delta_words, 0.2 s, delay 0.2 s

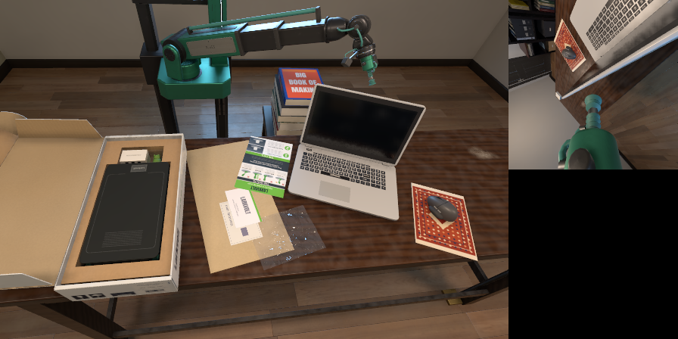R 446 525 841, 41 77 -48, -59 63 51, 40. Camera 812, 5 77 64, 100 -6 0

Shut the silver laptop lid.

R left 3 down 45 near 12 cw 1
